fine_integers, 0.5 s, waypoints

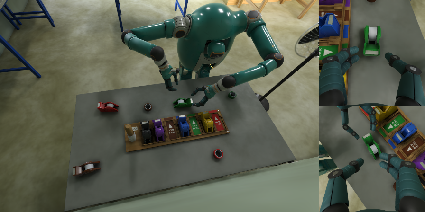R 349 -329 171, 29 43 -85, 83 -57 0, 36, tips 0 -27 145, 12 26 146, -12 26 147. L 403 -198 67, -8 -68 -73, -99 11 1, 61, tips 0 40 145, 12 -38 147, -12 -38 146. Base. Camera 872 -544 879, -49 12 -87, 18 98 3
34942,-32925,17056,-24800,-13064,-6935,3643,0,-2742,14492,1152,2591,14635,-1151,2631,14703,40336,-19774,6653,16691,-18599,6488,6106,0,3968,14492,1152,-3849,14665,-1151,-3845,14644,0,0,0

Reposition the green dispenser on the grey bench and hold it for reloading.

34941,-32901,17062,-24796,-13063,-6936,3592,0,-2750,14488,1152,2605,14630,-1152,2659,14719,40054,-21893,3847,16711,-18669,6506,2610,0,1978,14230,1151,-2178,14487,-1152,-2226,14466,0,-2,0
